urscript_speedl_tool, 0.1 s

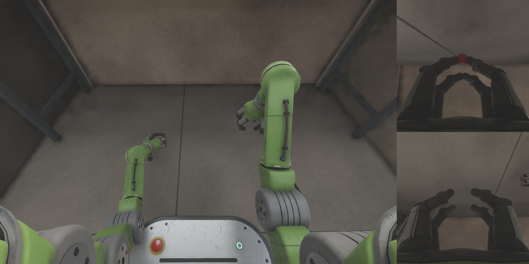R 195 480 412, 1 96 29, -100 1 -1, 30, tips 18 -23 146, 18 23 146, -18 23 146, -18 -23 146. L -215 784 566, 24 56 79, -96 0 29, 10, tips 19 12 146, 18 -14 146, -18 -6 145, -18 5 145. Base. Head 0 52. Camera 873, 0 79 61, 100 0 0

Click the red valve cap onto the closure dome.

speedl(in_tool([0.000, 0.000, 0.000, 0.00, 0.00, 0.00]), a=5) # right
rq_move(194) # right
set_thumb([0.000, 0.000, 0.000]) # right
set_index([0.000, 0.000, 0.000]) # right
set_middle([0.000, 0.000, 0.000]) # right
set_ring([0.000, 0.000, 0.000]) # right
speedl(in_tool([-0.036, -0.011, -0.052, -0.02, 0.09, -0.05]), a=5) # left
rq_move(255) # left
set_thumb([0.000, 0.000, 0.000]) # left
set_index([0.000, 0.000, 0.000]) # left
set_middle([0.000, 0.000, 0.000]) # left
set_ring([0.000, 0.000, 0.000]) # left
set_base([0.000, 0.000, 0.00])
set_head([0.00, 0.00])
